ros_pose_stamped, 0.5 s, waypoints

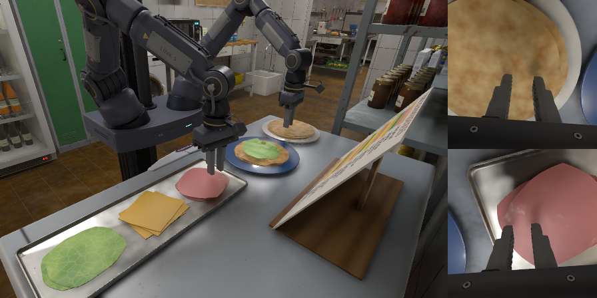R 538 -161 39, 0 0 -100, -14 -99 0, 20. L 528 239 49, 1 0 -100, 11 -99 0, 23. Base. Camera 920 -577 402, -57 67 -48, 75 66 4
right_pose: {position: {x: 0.5380, y: -0.1613, z: 0.0393}, orientation: {x: 0.998, y: -0.070, z: 0.001, w: 0.001}}
right_gripper: {position: 0.0197}
left_pose: {position: {x: 0.5283, y: 0.2393, z: 0.0493}, orientation: {x: 0.999, y: 0.053, z: 0.003, w: 0.001}}
left_gripper: {position: 0.0231}
base: {forward: 0.0000, left: 0.0000, turn_left: 0.000}

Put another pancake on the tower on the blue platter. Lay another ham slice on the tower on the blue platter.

right_pose: {position: {x: 0.5365, y: -0.1626, z: 0.0193}, orientation: {x: 0.998, y: -0.071, z: 0.000, w: 0.002}}
left_pose: {position: {x: 0.5308, y: 0.2335, z: 0.0293}, orientation: {x: 0.998, y: 0.057, z: 0.001, w: 0.000}}
base: {forward: 0.0000, left: -0.0004, turn_left: 0.000}
